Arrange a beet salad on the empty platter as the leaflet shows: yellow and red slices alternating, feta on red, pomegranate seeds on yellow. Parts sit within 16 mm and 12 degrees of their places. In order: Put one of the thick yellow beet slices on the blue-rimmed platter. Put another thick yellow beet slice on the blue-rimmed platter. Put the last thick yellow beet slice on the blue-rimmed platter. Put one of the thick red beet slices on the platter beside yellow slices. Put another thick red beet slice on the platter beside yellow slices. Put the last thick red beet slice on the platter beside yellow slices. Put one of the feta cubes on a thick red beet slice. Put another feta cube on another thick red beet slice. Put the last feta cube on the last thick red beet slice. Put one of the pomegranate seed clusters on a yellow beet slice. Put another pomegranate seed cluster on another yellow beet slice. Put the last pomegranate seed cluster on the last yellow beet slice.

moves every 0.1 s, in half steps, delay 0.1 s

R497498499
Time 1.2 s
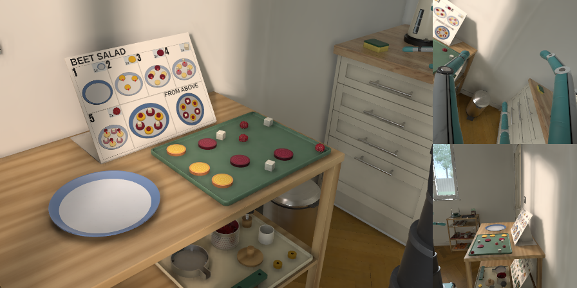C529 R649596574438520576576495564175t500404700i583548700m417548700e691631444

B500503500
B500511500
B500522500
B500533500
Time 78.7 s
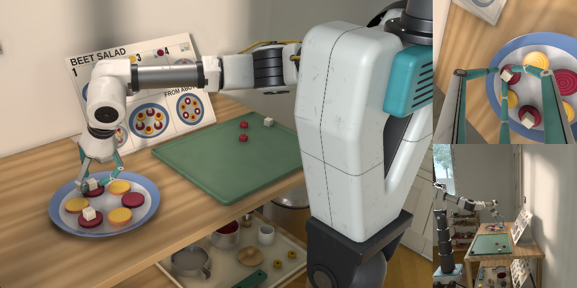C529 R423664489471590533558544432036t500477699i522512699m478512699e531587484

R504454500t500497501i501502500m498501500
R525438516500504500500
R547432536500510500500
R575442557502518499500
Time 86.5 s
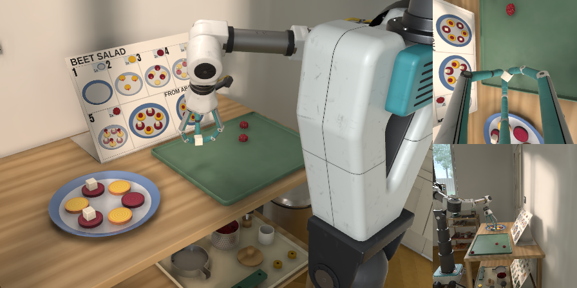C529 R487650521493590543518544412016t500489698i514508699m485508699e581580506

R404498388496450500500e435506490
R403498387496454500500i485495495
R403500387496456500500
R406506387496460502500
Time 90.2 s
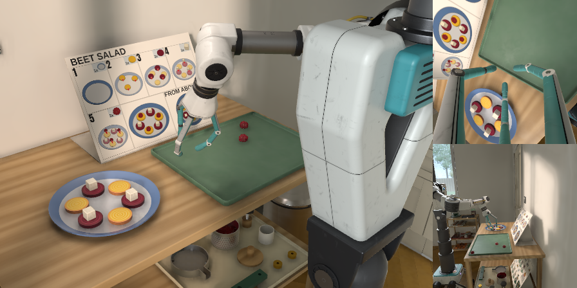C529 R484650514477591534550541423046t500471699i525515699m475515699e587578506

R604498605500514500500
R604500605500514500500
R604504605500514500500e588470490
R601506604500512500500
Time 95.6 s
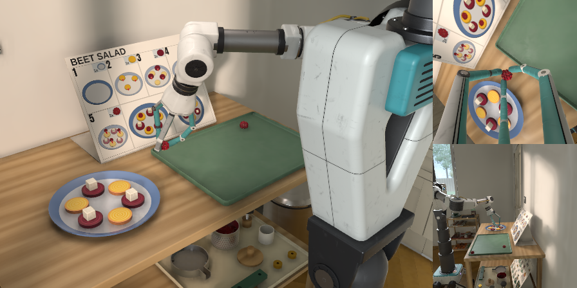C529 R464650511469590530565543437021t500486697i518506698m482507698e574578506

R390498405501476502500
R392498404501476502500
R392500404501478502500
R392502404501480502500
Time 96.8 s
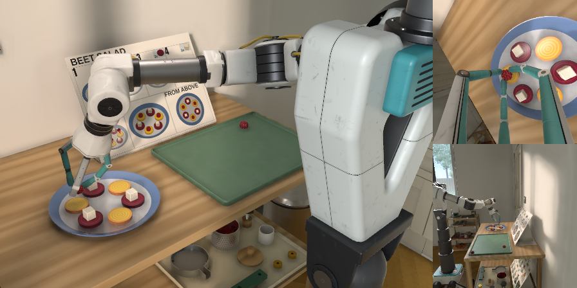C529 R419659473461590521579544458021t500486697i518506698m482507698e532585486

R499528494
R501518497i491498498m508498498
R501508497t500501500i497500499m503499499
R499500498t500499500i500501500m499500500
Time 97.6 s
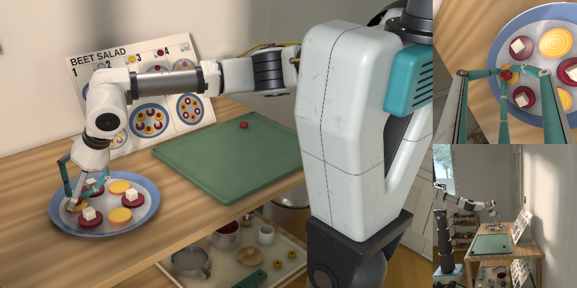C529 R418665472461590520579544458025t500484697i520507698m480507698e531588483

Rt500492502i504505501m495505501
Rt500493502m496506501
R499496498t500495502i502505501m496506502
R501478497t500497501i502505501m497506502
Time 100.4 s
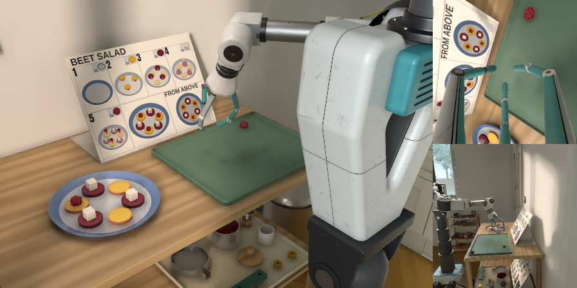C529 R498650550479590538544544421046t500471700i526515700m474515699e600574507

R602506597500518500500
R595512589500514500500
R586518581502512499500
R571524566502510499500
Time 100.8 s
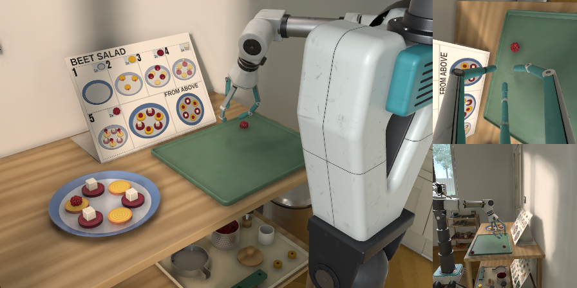C529 R514652566483590540535543417046t500471700i526515700m474515699e609571506

R552524549
R533516530
R517508514
hold
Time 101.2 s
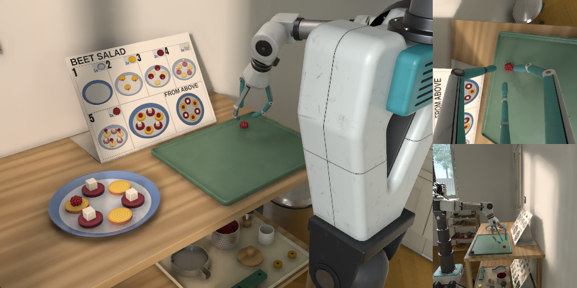C529 R524656576485590541532543416046t500471700i526515700m474515699e612572505

hold
hold
hold
R497514504
R494532510
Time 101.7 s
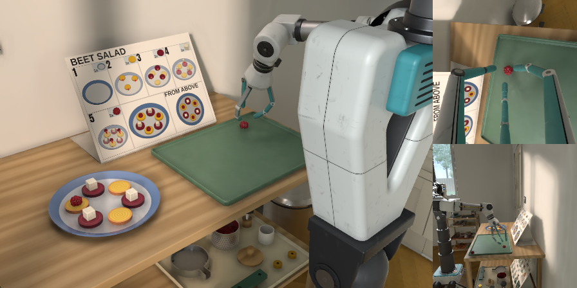C529 R525656576485590541532544416046t500471700i526515700m474515699e612572504

R493544516
R492544518
R494536515
R496528509t500503500i498498500m502499500
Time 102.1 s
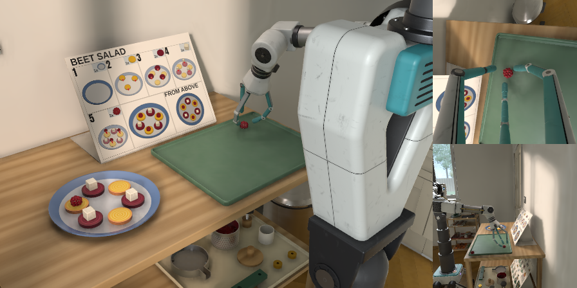C529 R524662579485590541532543416046t500471700i526515700m474515699e609574505

R496518505t500509500i493495500m507496500
Rt500503500i498499500m502499500
R498502501t500505498i493496498m507496498
Rt500509497i488493496m512493496
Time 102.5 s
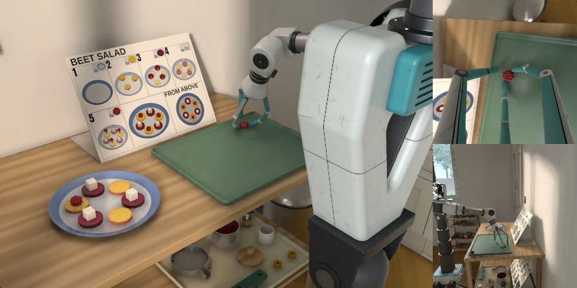C529 R523666581485590541532543416035t500477700i521512699m479512699e607576505

Rt500512497i485492496m514492496
hold
hold
R500494496t500501500m512497497
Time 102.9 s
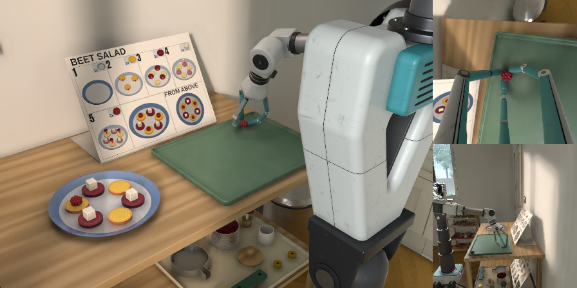C529 R523667581485590541532543416021t500487696i518507698m482507698e607577505

R500484496
R500472496
R501456497
R501448497
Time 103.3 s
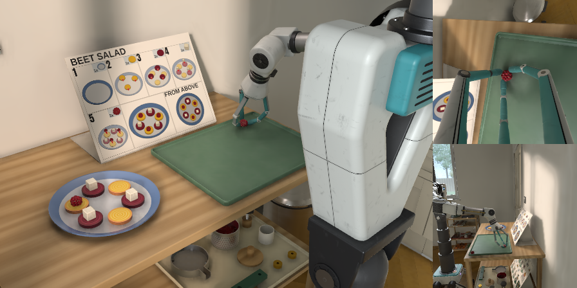C529 R523665581485590541532544416021t500487697i517506698m482506698e607576505

R500456496
hold
hold
hold
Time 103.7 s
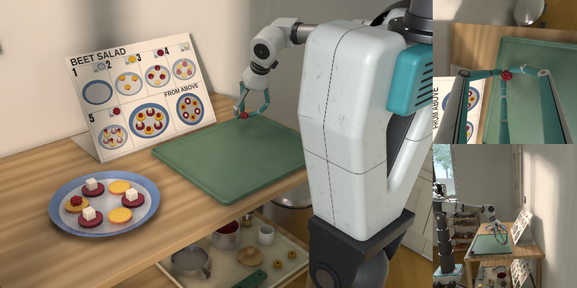C529 R523659581485590541532544416021t500487697i517506698m482506698e608574505

R501496497
hold
R500494496
R491482484
R481466469500498500500
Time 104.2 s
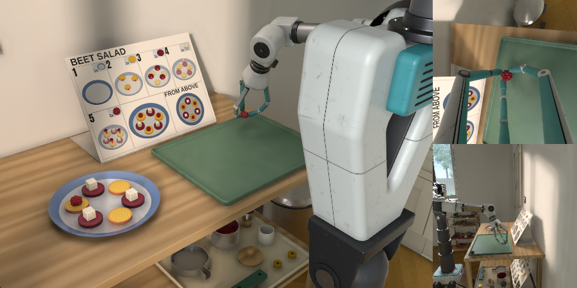C529 R523659581485590541532544416021t500487697i517506698m482506698e609573505

R464456442500494500500
R449454421500490500500m512498497
R437460398500486500500e496488505
R427468385499484498500
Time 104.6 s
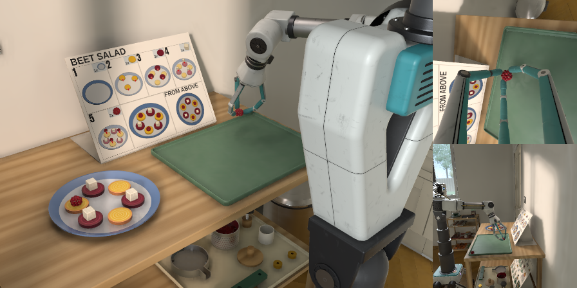C529 R517653572483590540535544417021t500487697i517506698m482506698e609572505

R421478377497482499500
R419488374497480499500i489497497
R420492373497478499500
R420496373499476498500
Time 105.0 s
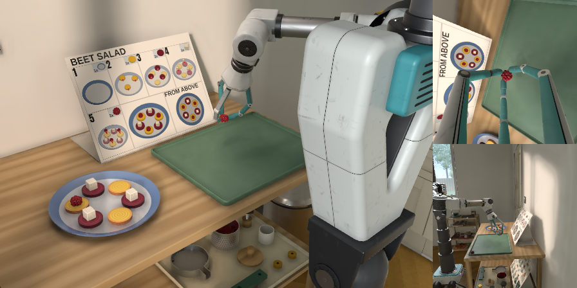C529 R505650553480590538543543420021t500487697i517506698m482506698e606571506

R420496373499474498500
R419496374497474499500
R419496374497474499500
R419496374497474499500e442512502
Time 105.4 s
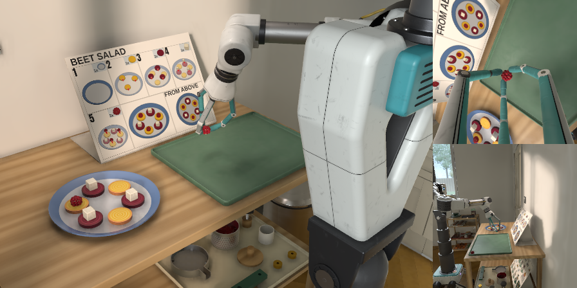C529 R492649534475591534554542427021t500487697i517506698m482506698e599574507

R419498374500472500500
R419496374500472500500
R420498373499472498500
R420498373497474499500
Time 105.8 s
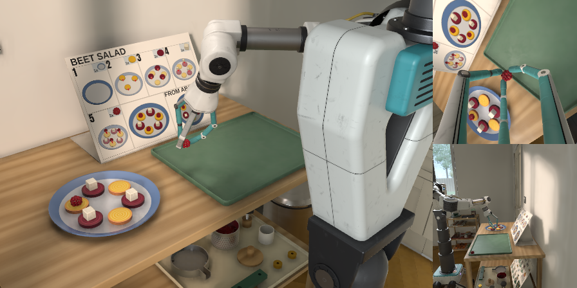C529 R478649514471591530564542435021t500487697i517506698m482506698e588576507

R419498374497474499500
R419498374498476501500
R419498374500476500500
R419500374500478500500e405514477
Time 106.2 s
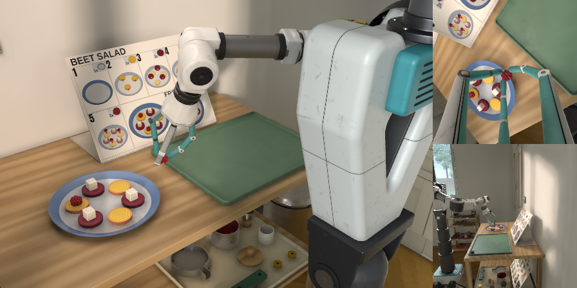C529 R465649494467591525572541444021t500487697i517506698m482506698e575580505

R421506374500480500500
R422516379500482500500
R430528390500484500500m513498497
R441540405500488500500
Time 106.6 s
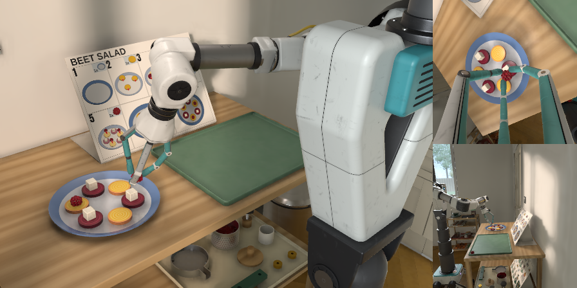C529 R452651475465591521578541453021t500487697i517506698m482506698e559583501

R457552430
R472558454
R485554474
R493542488
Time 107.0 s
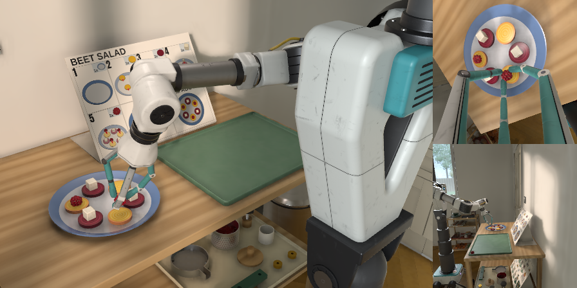C529 R445659464465592520580540456021t500487697i518506698m482506698e549588495

R499530494
R500518496i491498498m509498498
Rt500501500i497499499m503499499
R501500497t500499500i501500500m499500500
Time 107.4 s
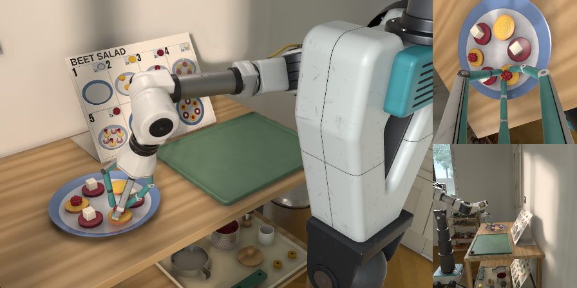C529 R445664463464591519580541456021t500487697i518506698m482507698e548591493

Rt500498500i501501500m499501500
Rt500498500i501501500m499501500
Rt500497500i502501500m499502500
Rt500493501i504503500m496504500
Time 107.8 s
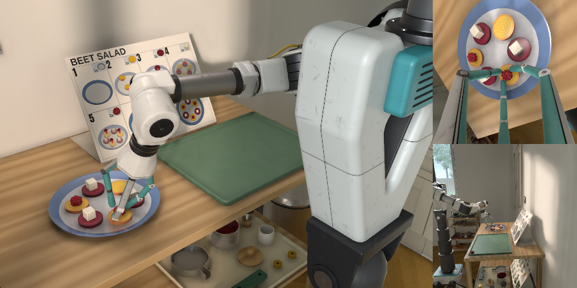C529 R445665463464591519580541456026t500485697i520507699m480507699e548591493

Rt500491501i504505500m496505500
Rt500492502i502505501m497504501
R499494498i501503501
R501476497t500497501m500502501
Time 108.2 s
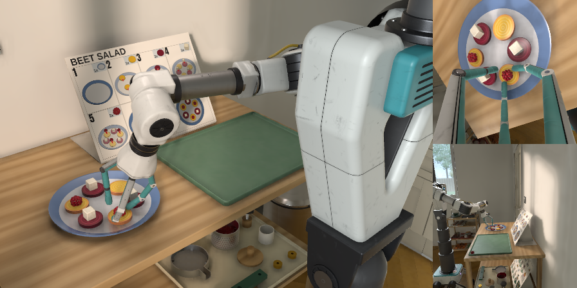C529 R445664463464591519580541456040t500474699i524512699m476512699e548591493

R505454502t500496500i503503500m498503500
R527436515t500491500i507505500m493505500
R554428532501502497500t500487500i511507500m488507500
R584438549t500486500i512507500m488507500
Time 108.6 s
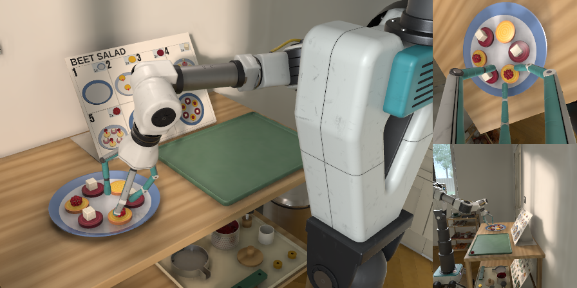C529 R447658465464591520580541456054t500466699i529517699m471517700e549588494

R607452562503504496500
R620470568502506495500m496502500e615466546
R625482573503508494500
R625490573503508494500
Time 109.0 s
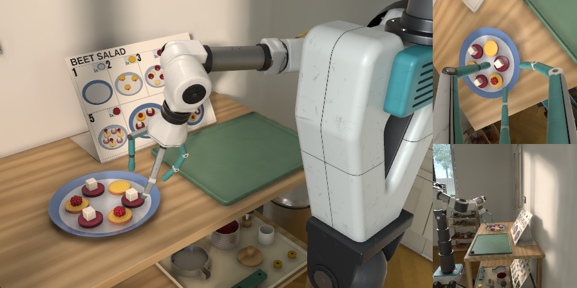C529 R464651475466592521580540454077t500455699i539522699m461522700e563583502

R626496575503510494500
R626498575503510494500
R627498574504510491500
R625498573504510491500
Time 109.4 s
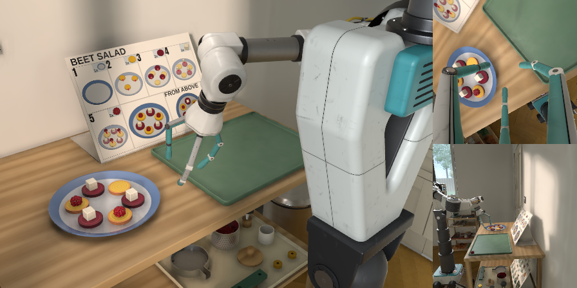C529 R484650487470592524578538451077t500455699i539522699m461523700e583579506

R625498573504510491500e627458498
R626498575505510493500
R626496575505510493500
R626496575505512493500
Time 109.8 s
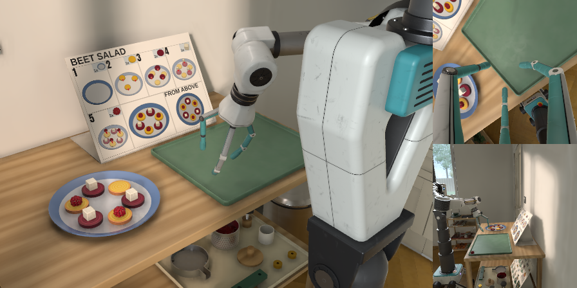C529 R504650500475593528577536448077t500455699i539522699m461523700e603573506

R626496574504512491500
R626498575504512491500
R627498574504512491500
R626498572505510493500
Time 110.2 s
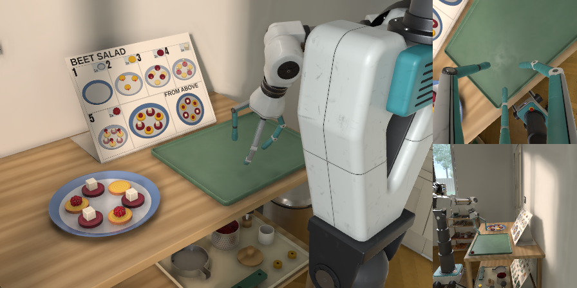C529 R524650512481593531575534444077t500455699i539522699m461523700e622567502

R626498575505510493500
R626498574505510493500
R626498575505510493500
R627498576505510493500
